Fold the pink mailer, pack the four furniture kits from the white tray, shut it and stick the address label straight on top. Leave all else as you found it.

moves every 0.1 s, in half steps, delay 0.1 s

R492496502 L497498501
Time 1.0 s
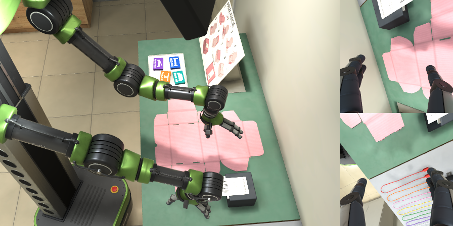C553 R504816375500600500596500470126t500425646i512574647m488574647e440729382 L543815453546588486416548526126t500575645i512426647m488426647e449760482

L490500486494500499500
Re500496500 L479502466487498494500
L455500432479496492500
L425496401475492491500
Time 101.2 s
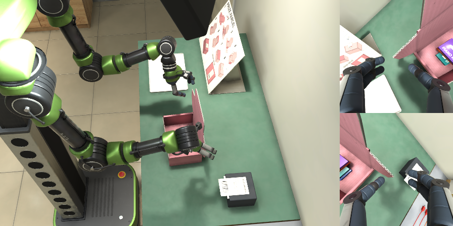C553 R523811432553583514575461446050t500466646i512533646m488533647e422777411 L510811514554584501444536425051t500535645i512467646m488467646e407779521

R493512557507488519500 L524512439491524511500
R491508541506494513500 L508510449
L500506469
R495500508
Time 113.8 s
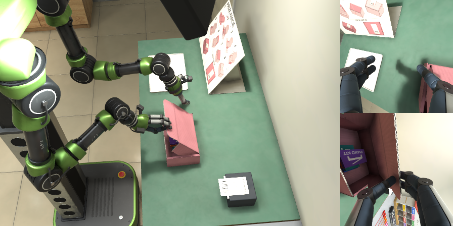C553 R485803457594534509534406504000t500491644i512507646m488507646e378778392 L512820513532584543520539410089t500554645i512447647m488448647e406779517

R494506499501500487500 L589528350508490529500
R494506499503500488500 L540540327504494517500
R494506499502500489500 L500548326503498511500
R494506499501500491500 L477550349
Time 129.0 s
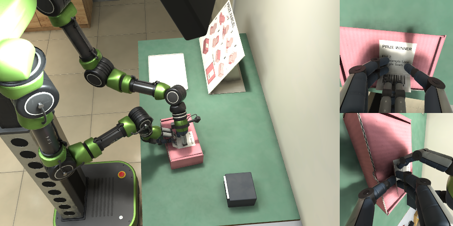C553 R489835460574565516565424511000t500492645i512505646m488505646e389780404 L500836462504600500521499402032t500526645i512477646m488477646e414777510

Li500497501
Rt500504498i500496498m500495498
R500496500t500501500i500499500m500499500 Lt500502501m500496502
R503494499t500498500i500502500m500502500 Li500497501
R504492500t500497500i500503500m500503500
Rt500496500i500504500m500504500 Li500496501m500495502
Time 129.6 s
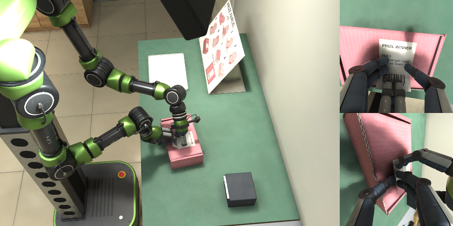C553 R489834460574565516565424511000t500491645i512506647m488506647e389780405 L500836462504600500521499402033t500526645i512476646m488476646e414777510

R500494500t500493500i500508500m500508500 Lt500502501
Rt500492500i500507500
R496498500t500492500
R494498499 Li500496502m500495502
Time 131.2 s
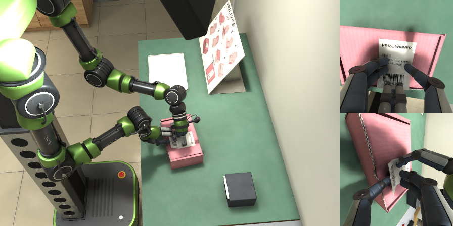C553 R488834460574565516564424510016t500482646i512515647m488515647e387780404 L500836462504600500521500402033t500526646i512475647m488476647e414777510

R489498498
Lm500493502
Li500495501m500493502
hold
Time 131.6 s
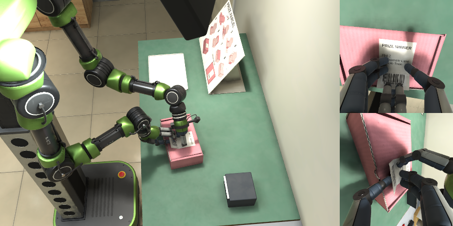C553 R487834460574565516564424510015t500483646i512515647m488515647e387780403 L500836462504600500521500402033t500526646i512475647m488476647e414777510

hold
Lm500493502
hold
Rt500501499
hold
R493498500
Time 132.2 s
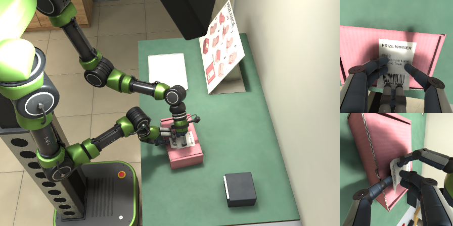C553 R487834460574565516564424511014t500483645i512515647m488515647e387780403 L500836462504600500521500402034t500526646i512475647m488475647e414777510

hold
R493498500t500500501
Rt500500501 Lt500503500m500492502
Li500496501
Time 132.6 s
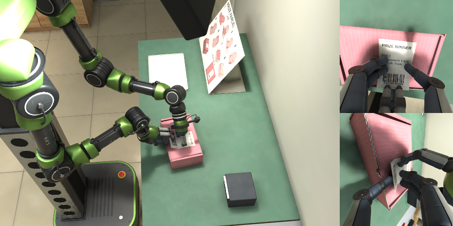C553 R486833460574565516565424511014t500483645i512515647m488515647e386780403 L500836462504600500521500402034t500526646i512475647m488475647e414777510

hold
hold
hold
R478492491t500492500i500509500m500509500 L491516504t500505501i500493501m500489502
R460482477t500487500i500513500m500513500 L487516501
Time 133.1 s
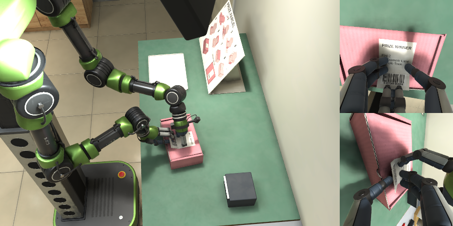C553 R486833460574565516565424510017t500482645i512516647m488516647e386780402 L500836462504600501521500402035t500527645i512475646m488475646e414777510

R450470452 L481516500t500506501i500492501m500488502
R457460429 L472516499m500488502
R479450402i500503500 L462516497
R502444383 L454518495
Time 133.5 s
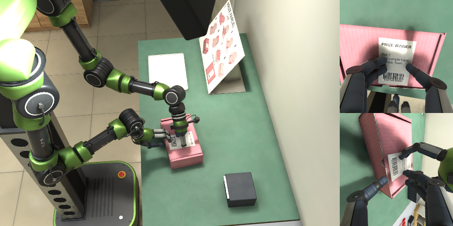C553 R479828450574565516565424511039t500471645i512527647m488527647e376778397 L498836461504600501520500402044t500531646i512470647m488470647e412777510

R521440372 L451518495t500497499i500501500m500501500
R531442371 L453518496t500491498i500507499m500507499
R533448379 L462516497t500487497i500510498m500511498
R535454392 L473516497m500509499
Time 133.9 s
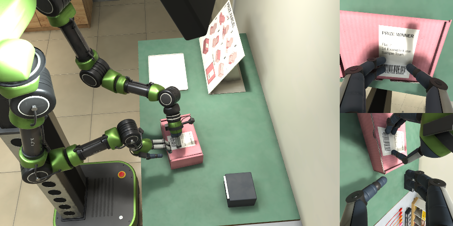C553 R482820432574566517565425510040t500471645i512528647m488528647e370777403 L493837461504600501520500402037t500526644i512473646m488472646e407779512

R531462413 Li500506500m500506500
R525472433 L489510498t500500501i500502501m500501501
R517484458 L493500500t500504501i500499501m500499501
L496488500t500505501i500498501m500498501
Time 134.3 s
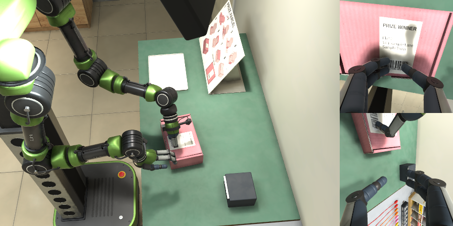C553 R487814418574565516565424511040t500471645i512528647m488528647e372778409 L491837460504600501520500402024t500519643i512478645m488478645e406779512

L496468500499500497500t500506501i500497501m500497501
L497446501500500493500t500504501i500497501m500497501
L494426501503500488500t500505502i500496501m500496501
L494418506503498483500
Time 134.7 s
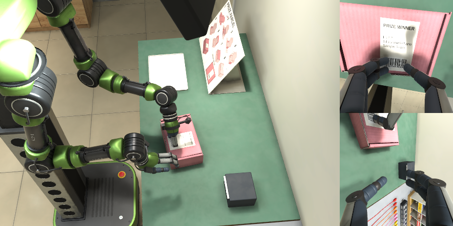C553 R488813416574565516565424511040t500471645i512528647m488528647e373778409 L491832460506600501520500402032t500525644i512476646m488476646e405779512

L488418516504500482500
L482426533504500479500t500501500
L470434559504500479500
L461442584505500477500
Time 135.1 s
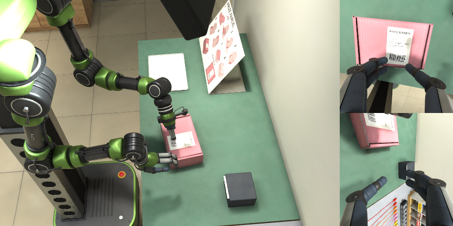C553 R488813416574565516565424511040t500471645i512528647m488528647e373778409 L489818465517598503520500402038t500528646i512473646m488473646e398780515

L449450612507500478500
L441458633507500478500
L436468644506500480500
L437478642504498482500
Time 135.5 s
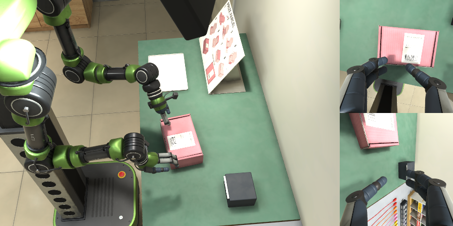C553 R488813417574565516565424511040t500471645i512528647m488528647e373778409 L482812481528596505520500402038t500528645i512473646m488473646e381780522

L445488621505500484500
L457494596505500489500
L472498560
hold
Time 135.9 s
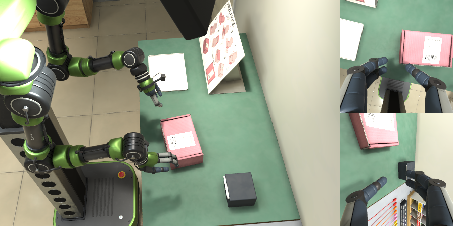C553 R488813417574565516565424511040t500471645i512528647m488528647e373778409 L474809500536593507520500402038t500528645i512473646m488473646e366778521

hold
hold
hold
hold
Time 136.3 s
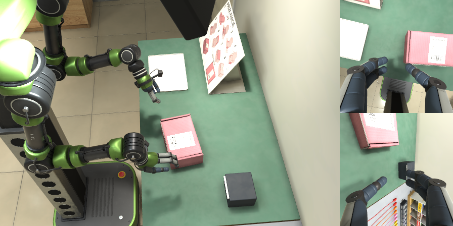C553 R488813417574565516565424511040t500471645i512528647m488528647e373778409 L473810503536593508520500402038t500528645i512473646m488473646e365778521

hold
hold
hold
hold
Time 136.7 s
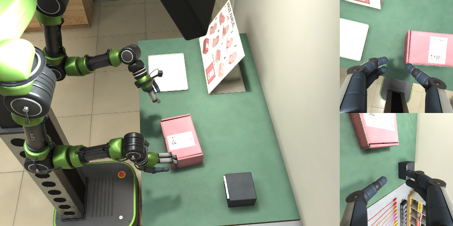C553 R488813417574565516565424511040t500471645i512528647m488528647e373778409 L473810503536593508520500402038t500528645i512473646m488473646e365778521

hold
hold
hold
hold
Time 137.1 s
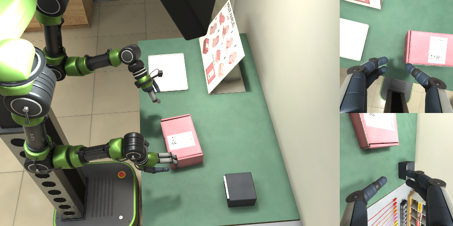C553 R488813417574565516565424511040t500471645i512528647m488528647e373778409 L473810503536593508520500402038t500528645i512473646m488473646e365778521

done
